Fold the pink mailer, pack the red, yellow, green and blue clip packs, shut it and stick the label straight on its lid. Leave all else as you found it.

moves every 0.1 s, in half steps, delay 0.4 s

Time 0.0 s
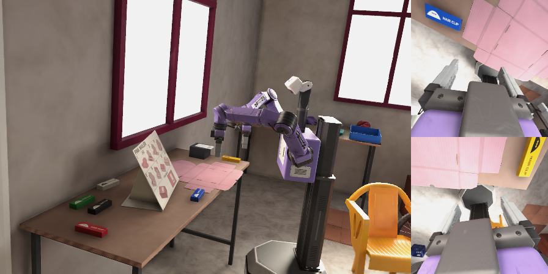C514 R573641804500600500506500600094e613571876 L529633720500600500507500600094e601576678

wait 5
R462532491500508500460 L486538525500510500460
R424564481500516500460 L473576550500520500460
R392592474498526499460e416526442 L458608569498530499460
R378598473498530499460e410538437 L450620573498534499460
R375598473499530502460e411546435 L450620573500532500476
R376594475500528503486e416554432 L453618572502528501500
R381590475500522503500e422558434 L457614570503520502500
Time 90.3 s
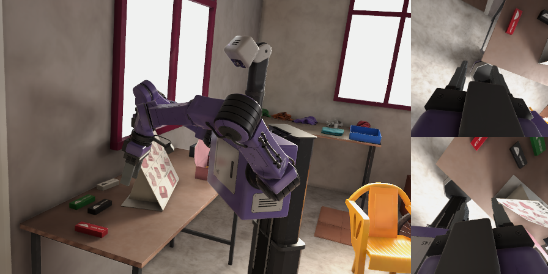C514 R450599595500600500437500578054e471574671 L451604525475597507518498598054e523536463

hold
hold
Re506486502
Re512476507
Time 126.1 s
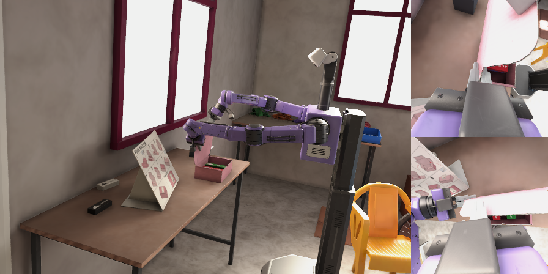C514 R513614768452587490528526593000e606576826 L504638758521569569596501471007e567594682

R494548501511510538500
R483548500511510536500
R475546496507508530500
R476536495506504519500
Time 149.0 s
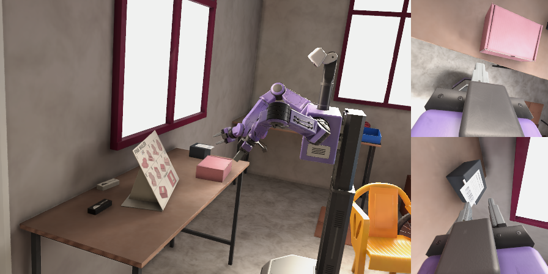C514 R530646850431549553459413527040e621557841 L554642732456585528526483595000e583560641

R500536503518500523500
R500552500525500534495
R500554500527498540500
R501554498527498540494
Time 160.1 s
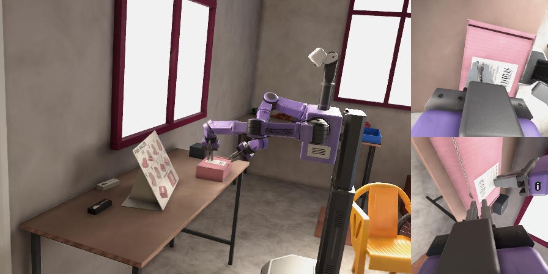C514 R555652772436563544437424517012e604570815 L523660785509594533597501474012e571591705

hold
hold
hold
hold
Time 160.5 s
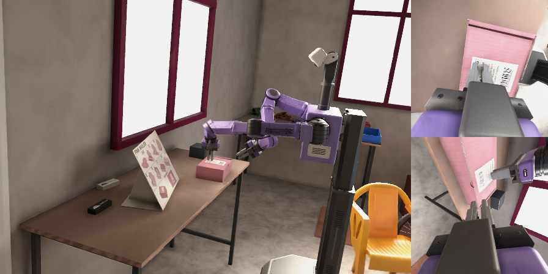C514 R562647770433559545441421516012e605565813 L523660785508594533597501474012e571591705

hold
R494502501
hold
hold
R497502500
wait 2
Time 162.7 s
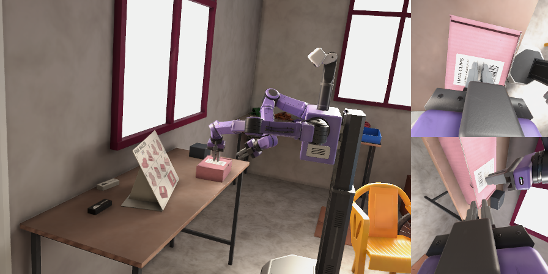C514 R561647770433559545441421516012e605565813 L531661783509594533596500474012e568588695

L525462494
L542480487
L554500485
L541522488
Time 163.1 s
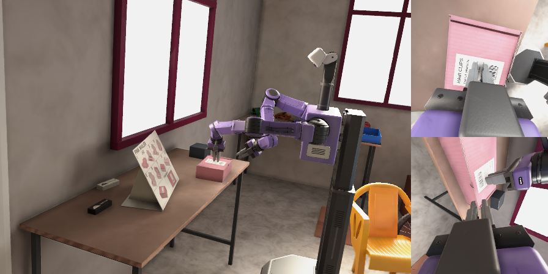C514 R561647771433560545441421516012e605565813 L531659783509594533596500474012e568586694

L525536494
L508536499e498524499
L504530501
L502520501
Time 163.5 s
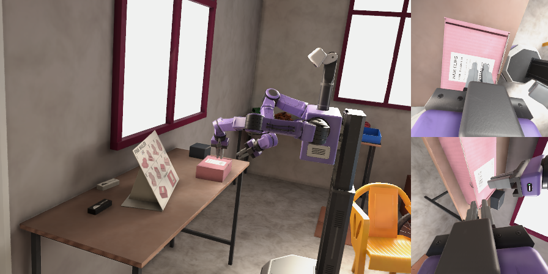C514 R561647770433559545441421516012e605565813 L537655781509594533597500474012e567582690

L500512500
hold
hold
R497502500500500500540 L500486500
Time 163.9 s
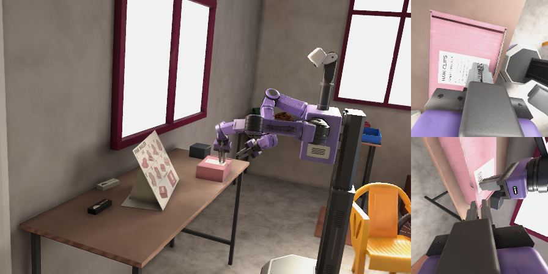C514 R561647770433559545441421516012e605565813 L540661780509594533596500474012e567584689

R497502500500500500540 L500458500
R499500502500500500533 L494422501
L488396499500500500540
R503498500 L478392486500500500540e502456484
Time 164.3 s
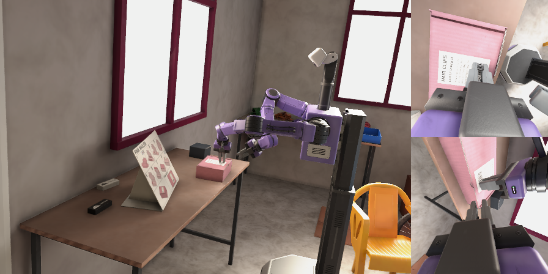C514 R562647770433559545441421516012e605565813 L540661780508594533597501474012e567585689

L467400470500500500540
L460412460500500500519
L460424457
L471444468
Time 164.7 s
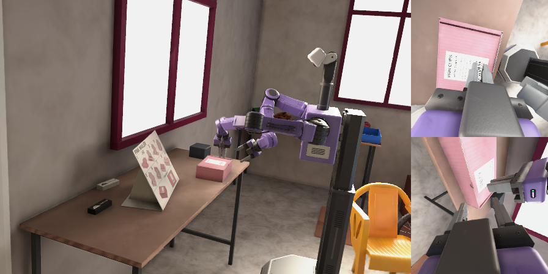C514 R561647771433559545441421516060e605565813 L539649780509594533596500474036e567577687

L484464481
hold
L497494498
hold
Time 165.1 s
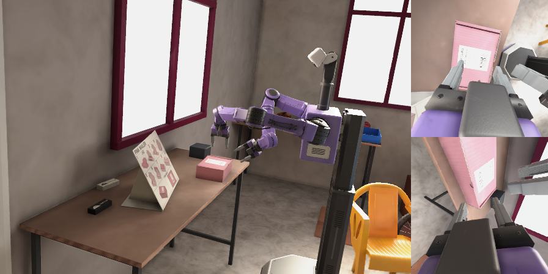C514 R561647770433559545441421516060e605565813 L533636775509594533597501474070e568573683

hold
hold
hold
hold
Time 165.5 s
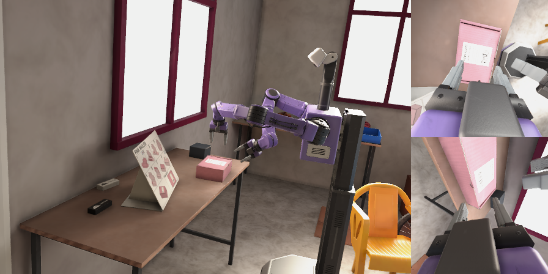C514 R561647771433559545441421516060e605565813 L531631772509594533597500474070e568571682

R503498500
hold
hold
hold
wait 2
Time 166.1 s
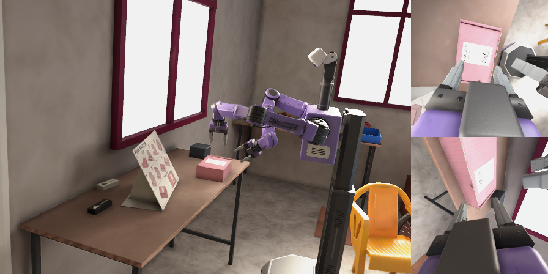C514 R562647770433559545441421516060e605565813 L531631772509594533596500474070e568571682

hold
hold
hold
hold
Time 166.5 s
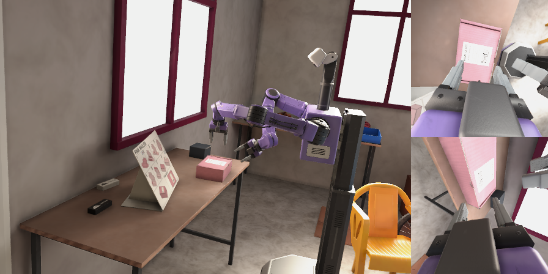C514 R562647770433559545441421516060e605564813 L531631772509594533596500474070e568571682

hold
hold
hold
hold
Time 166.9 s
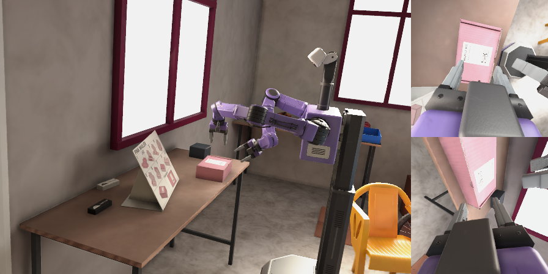C514 R562647770433559545441421516060e605564813 L531631772509594533596500474070e568571682

done
